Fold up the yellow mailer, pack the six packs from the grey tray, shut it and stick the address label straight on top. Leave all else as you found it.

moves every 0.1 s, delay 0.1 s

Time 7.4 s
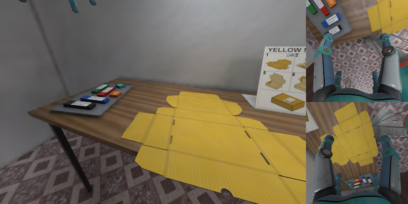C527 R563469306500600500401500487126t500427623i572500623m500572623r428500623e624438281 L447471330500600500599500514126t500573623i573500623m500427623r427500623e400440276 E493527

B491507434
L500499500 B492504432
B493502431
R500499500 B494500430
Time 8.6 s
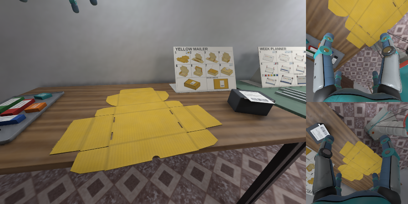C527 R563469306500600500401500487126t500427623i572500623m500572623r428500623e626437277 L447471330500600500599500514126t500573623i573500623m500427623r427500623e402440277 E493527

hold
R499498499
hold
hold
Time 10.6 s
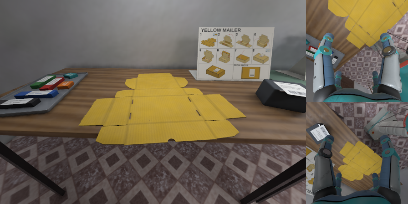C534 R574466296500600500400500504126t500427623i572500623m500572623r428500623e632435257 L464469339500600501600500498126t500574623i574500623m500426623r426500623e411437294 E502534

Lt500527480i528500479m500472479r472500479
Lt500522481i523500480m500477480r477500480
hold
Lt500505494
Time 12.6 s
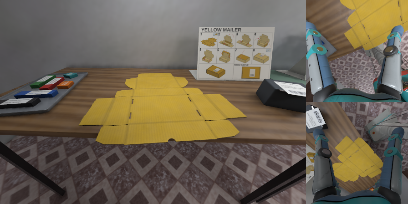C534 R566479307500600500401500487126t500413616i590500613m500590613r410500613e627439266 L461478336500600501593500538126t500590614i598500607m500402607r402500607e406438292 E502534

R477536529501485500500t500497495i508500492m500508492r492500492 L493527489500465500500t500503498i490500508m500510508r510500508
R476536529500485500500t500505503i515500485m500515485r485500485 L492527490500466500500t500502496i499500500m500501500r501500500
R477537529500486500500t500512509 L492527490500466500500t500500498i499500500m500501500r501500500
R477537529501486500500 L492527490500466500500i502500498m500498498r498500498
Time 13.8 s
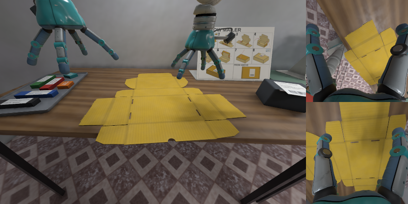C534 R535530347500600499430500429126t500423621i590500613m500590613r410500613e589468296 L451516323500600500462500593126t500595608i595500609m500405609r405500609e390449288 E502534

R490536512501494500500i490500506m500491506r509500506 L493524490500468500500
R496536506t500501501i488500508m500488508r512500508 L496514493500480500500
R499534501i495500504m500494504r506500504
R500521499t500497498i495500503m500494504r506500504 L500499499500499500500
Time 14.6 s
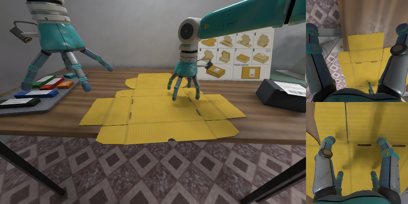C534 R532551352500600500435500424110t500435625i560500626m500559627r441500626e576481296 L449525320500600500431500572126t500595608i595500608m500405608r405500608e387454287 E502534

Rt500489497m500518495r482500495
R500497499 L500498499
L500497499
hold
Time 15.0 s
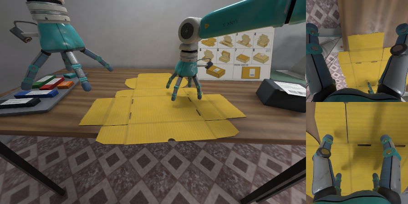C534 R532551352500600500435500424126t500426622i574500622m500574622r426500622e576481296 L449525320500600500431500572126t500595608i595500608m500405608r405500608e387454287 E502534

R500498499
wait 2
R500504499
R500514499
R500518499
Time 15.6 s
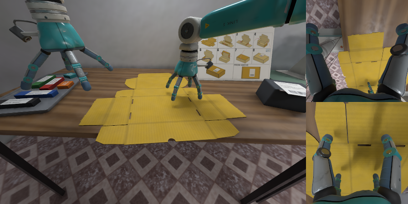C534 R532551352500600500435500424126t500425622i575500622m500575622r425500622e576481296 L449525320500600500431500572126t500595608i595500608m500405608r405500608e387453287 E502534

R500512500
R500506499
R500507499
R500507499
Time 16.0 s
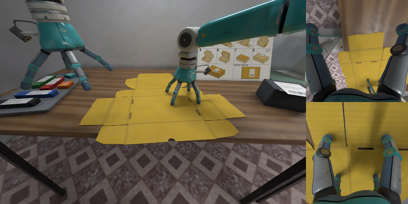C534 R532557352500600500435500424126t500425622i575500622m500576622r425500622e574484296 L449525320500600500431500572126t500595608i595500608m500405608r405500608e387453287 E502534

Rm500498501
Ri498500501
hold
hold
R500508493m500497501
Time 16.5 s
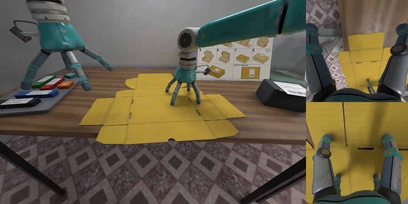C534 R532557352500600500435500424126t500425622i576500621m500576621r425500622e574485296 L449525320500600500431500572126t500595608i595500608m500405608r405500608e387454287 E502534

R498509482500502500500
R497510473499503500500t500502501i497500502m500497502r501500501
R497510469500503500500
R497510468500504499500
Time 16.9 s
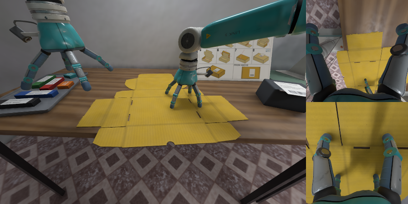C534 R531557346499600500433500426126t500423621i577500621m500576621r423500621e579484296 L449525320500600500431500572126t500595608i595500608m500405608r405500608e387454287 E502534

R497511468500504499500t500504502i495500502r504500502
R498511468500504500500i495500502
R498511468499504500500t500504502m500496502r505500502
R498511468500504500500i494500503m500495502
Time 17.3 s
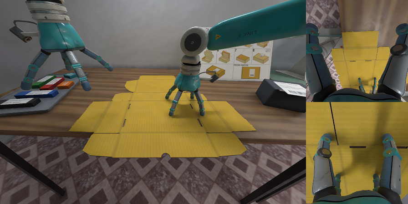C534 R529557334499600500429500430126t500423621i577500621m500576622r423500621e587484295 L449525320500600500431500572126t500595608i595500608m500405608r405500608e387454287 E502534

R498511468500503500500t500505502
R499512473499502500500t500505502r506500502
R500511484t500506502i493500503
R501511492m500495502r506500502
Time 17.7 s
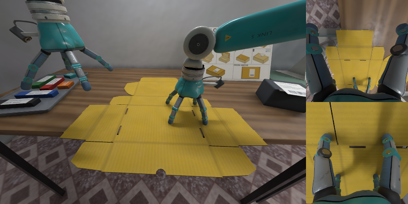C534 R528557325499600500426499432126t500423621i577500622m500576622r424500621e591484293 L449525320500600500431500572126t500595608i595500608m500405608r405500608e387454287 E502534

R501511497500499500500t500507502i492500502
R501511498500498500500t500507503r507500503
R502511498t500507503m500494502
Rt500508503i492500503r507500503
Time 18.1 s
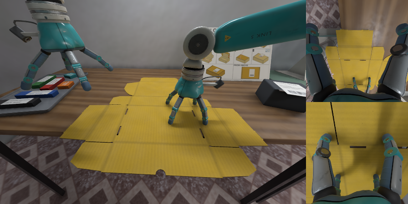C534 R528557326500600500427500432126t500424621i576500621m500576621r424500621e591484294 L449525320500600500431500572126t500595608i595500608m500405608r405500608e387454288 E502534

Rt500506503i496500502r505500502
Rt500507503i493500503m500490504r508500503
R501511499t500511504i488500505m500484506r514500505
R502511501t500513504i484500505m500481506r517500505 L501499503 B497500500
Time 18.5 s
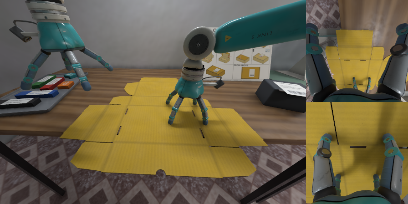C534 R528557326500600500427500432126t500424621i577500621m500576621r424500621e591484294 L449525320500600500431500572126t500595608i595500608m500405608r405500608e387454288 E502534

R502511504i485500505 L501499507 B494500500
R502511506t500511504i486500505m500483506r514500505 L500499509 B493500500
R502512508t500509503i489500504m500486505r511500504 L500499511 B491500500
R502512511t500507503i492500503m500490504r508500503 L501500513 B488500500
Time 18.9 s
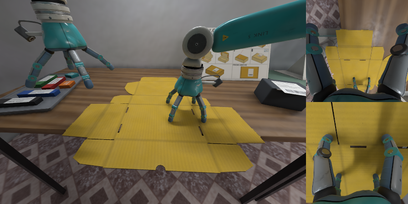C534 R528557329499600500427500432126t500426622i575500621m500574622r427500623e590484295 L449525323500600500431500572126t500595608i595500608m500405608r405500608e388454289 E502534

R502512513t500505502i494500503m500492503r505500502 L501500514 B486500500
R502512513t500504501i496500502m500494502r504500501 L501500515 B486500500
R502512514t500503501i497500502m500496502r503500501 L501499516 B485500500
R502512514t500502501r502500501 L501499516 B485500500
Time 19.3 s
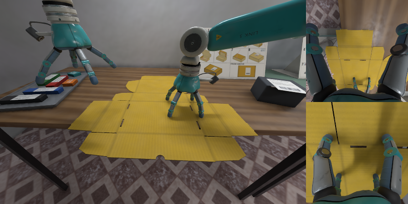C534 R528557335499600500427500432126t500425622i576500621m500575622r427500622e587484296 L449525329500600500431500572126t500595608i595500608m500405608r405500608e390455291 E502534

R502512512m500497502r501500501 L500499514 B487500500
R502512511t500502501m500497501r501500501 L500500513 B488500500
R502512509t500502501i497500501 L501501512 B489500500
R502512507r501500500 L501500509 B492500500
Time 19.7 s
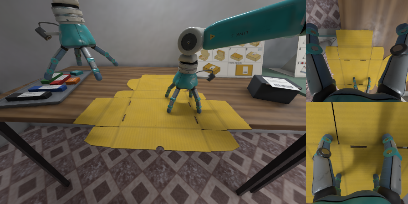C534 R529557340499600501427500432126t500425622i576500621m500575622r427500622e583484296 L449525335500600500431500572126t500595608i595500608m500405608r405500608e393456292 E502534

R502512504t500501501m500498501 L500500506 B495500500
L500500504
Rr500500501
Ri498500501
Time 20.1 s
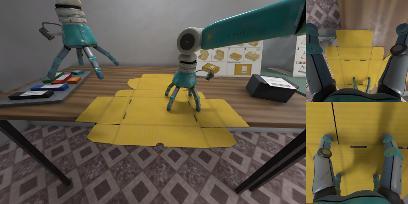C534 R529557342499600501427500432126t500425622i576500621m500576621r426500622e581484296 L449525337500600500431500572126t500595608i595500608m500405608r405500608e394456293 E502534

R502511499
hold
hold
R501511496
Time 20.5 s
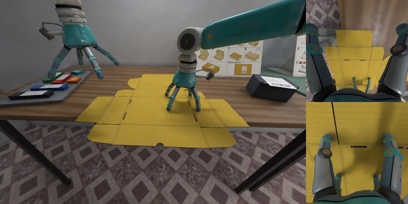C534 R529557342499600501427500432126t500425622i576500621m500576622r426500623e582484296 L449525337500600500431500572126t500595608i595500608m500405608r405500608e394456293 E502534

R499511489499496499500
R498511483499493500500
R498511484r501500500
R500512490
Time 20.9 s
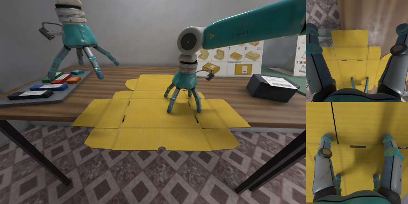C534 R528557339499600501431500428126t500424622i576500621m500575622r425500622e583484295 L449525336500600500431500572126t500595608i595500608m500405608r405500608e394456292 E502534

R501512495500500500500
R501512497
hold
hold
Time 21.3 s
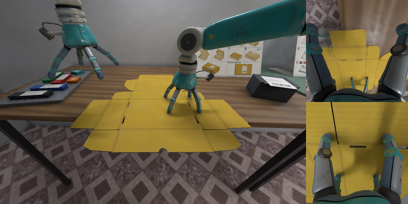C534 R528557339499600500431500428126t500424622i576500621m500576622r425500622e583484295 L449525337500600500431500572126t500595608i595500608m500405608r405500608e394456292 E502534

L510508480
L519517460500499500500
L522520453
L522520453
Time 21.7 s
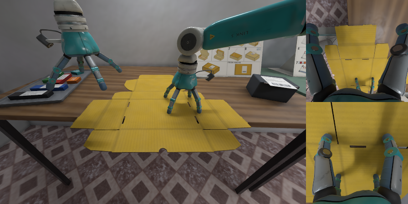C534 R528557339499600501431500428126t500424622i576500621m500576622r425500622e583484295 L455530325500600500430500572126t500595608i595500608m500405608r405500608e393457292 E502534

L523520453500499500500
Ri497500502 L523520453
L522520453499499500500
L522520454e518515509
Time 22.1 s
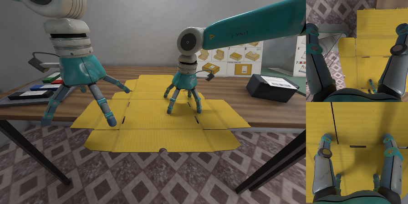C534 R528557339499600501431500428126t500424622i576500621m500576622r425500622e583484295 L465539304500600501430499571126t500595608i595500608m500405608r405500608e396462294 E502534

L522520454500499500500e524517510
R502512497500500500500 L522520453e527521510
L522520453499499500500e530525509
L522520454
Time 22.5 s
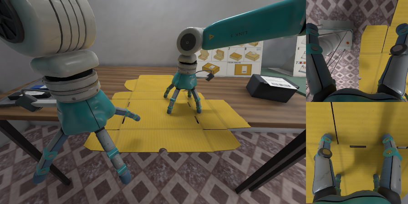C534 R528557339499600500431500428126t500424622i576500621m500576622r425500622e583484295 L474548284500600500429499570126t500595608i595500608m500405608r405500608e406470298 E502534

R502511497 L519521461500499500500
Ri498500501 L514524470
L508527484
L503527497e497531492
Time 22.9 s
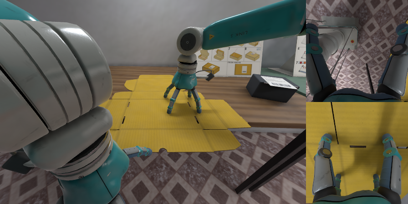C534 R528557339499600500431500428126t500424622i576500621m500576622r425500622e583484295 L482559268499600500428500570126t500595608i595500608m500405608r405500608e420483300 E502534

L500516508e490521493
L499502515e491502498
L500488513e495490502
L500479509e496484504
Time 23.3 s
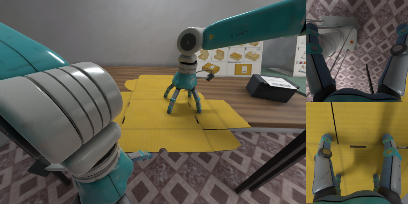C534 R528557339499600500431500428126t500424622i576500621m500576622r425500622e583484295 L482564271500600500428500570126t500595608i595500608m500405608r406500610e418490298 E502534

L500475511e494481505
L500474514r495500496e494480504
R502512496 L500475517r492500494e493480503
L501478520r490500492e494482502
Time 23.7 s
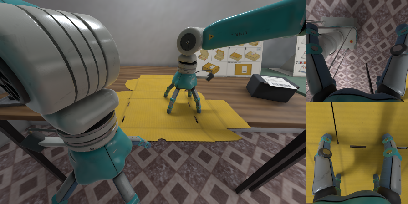C534 R528557339499600500430500429126t500424622i576500621m500576622r425500622e583484295 L481554275499600499429500570126t500594608i595500608m500405608r412500614e417483299 E502534

L501481524r489500490e492482502
L500484526r489500490
L500488527r490500490
L500491528r490500491
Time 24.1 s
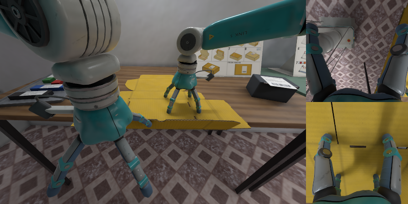C534 R528557339499600500430500429126t500424622i576500621m500576622r425500622e583484295 L481547284500600500429500570126t500594608i595500608m500405608r408500611e414476300 E502534

L500496529r490500491
L500500529
L501505527r490500491
L500508525r492500492
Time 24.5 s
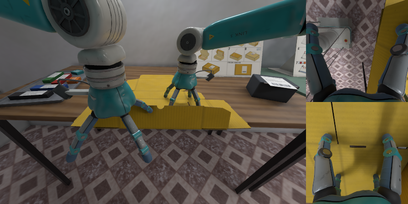C534 R528557339499600500430500429126t500424622i576500621m500576622r425500622e583484295 L481547295499600500429500570126t500594608i595500608m500405608r404500608e412474300 E502534

L500506516r495500494
Lr499500498
Lt500498501i496500503m500504503
Lt500495504i491500507m500509507r504500504
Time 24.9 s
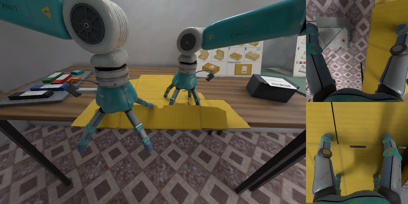C534 R528557339499600500430500429126t500424622i576500621m500576622r425500622e583484295 L481549300500600500428500570126t500594608i595500608m500405608r399500604e412475300 E502534

Lt500491506i485500510m500515510r509500508
Lt500491506i486500509m500514509r509500509
Lt500495503i493500504m500507504
Lt500488507i484500506m500516506r516500511
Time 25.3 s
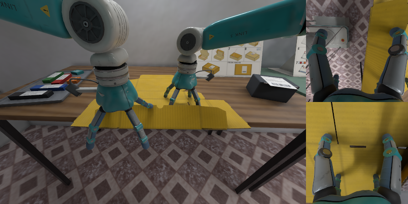C534 R528557339499600500430500429126t500424622i576500621m500576622r425500622e583484295 L481548300500600501428499570126t500586614i582500618m500418618r404500609e412475300 E502534

L499501500t500477510i466500508m500534508r532500516
Lt500467510i450500505m500550505r547500516
Lt500505498i512500495m500488495r505500502
Li528500492m500472492
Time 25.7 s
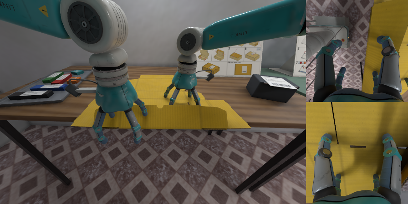C534 R528557339499600500430500429126t500424622i576500621m500576622r425500622e583484295 L481549300501600501429500570093t500560624i546500626m500454626r436500625e412475300 E502534

Lr476500491
Lt500511495r479500490
L500499501500500500500t500505498r482500491
Lt500501500r485500491
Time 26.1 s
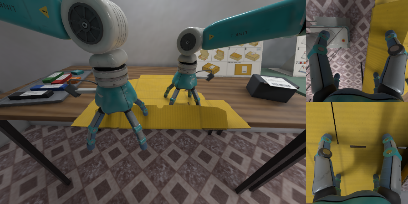C534 R528557339499600500430500429126t500424622i576500621m500576622r425500622e583484295 L481549300500600501429500570126t500582617i580500618m500420618r422500620e412475300 E502534

Lr489500493
L501500501r493500495
Lr496500497
Lr498500498
Lr500500499
L501500502499499500500r501500500
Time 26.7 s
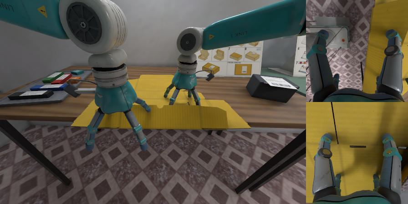C534 R528557339499600500430500429126t500424622i576500621m500576622r425500622e583484295 L481549300500600501429500570126t500582618i581500618m500419618r412500614e412475299 E502534

Lr502500501
Lr503500502
L500500501499499501500r504500503
Lr505500503
Lr506500504
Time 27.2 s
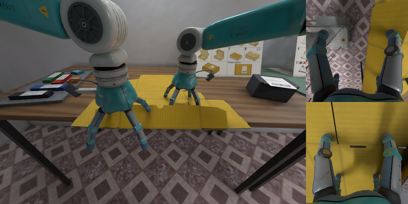C534 R528557339499600500430500429126t500424622i576500621m500576622r425500622e583484295 L481549300501600500428500570126t500582618i581500618m500419618r413500614e412475299 E502534

Lr506500504
Lr507500505
L497501499r507500505
L481497491r508500505
L463493481499500501500
L453496476r505500502
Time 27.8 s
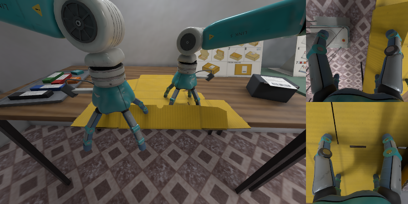C534 R528557339499600500430500429126t500424622i576500621m500576622r425500622e583484295 L478548298501600500428500570126t500582618i581500618m500419618r418500618e408474299 E502534

L451502476500501501500
L453506481500503500500r500500499e458494477
L456509487499506500500r496500498
L463510501499515500500r495500498
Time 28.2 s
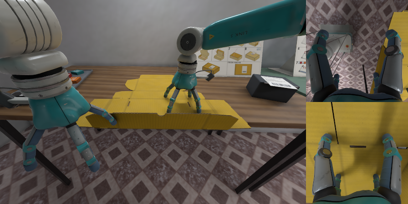C534 R528557339499600500430500429126t500424622i576500621m500576622r425500622e583484295 L457548288500600501430500572126t500582618i581500618m500419618r423500620e389472290 E502534

L469510515500525501500r496500498
L475509524500527501500
L481506529500524500500
L490501535500518500500e502492502
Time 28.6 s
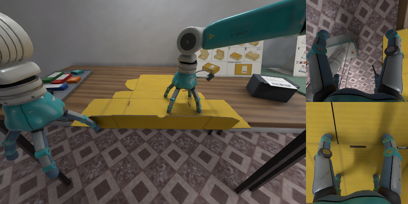C534 R528556339499600500430500429126t500424622i576500621m500576622r425500622e583484295 L443553293500600500455500589126t500582618i581500618m500419618r419500618e379469282 E502534

L500496540500512500500e510493509
L511495541500511500500e518498515
L519496539500512500500e523502518
L527496532500512500500e528504520
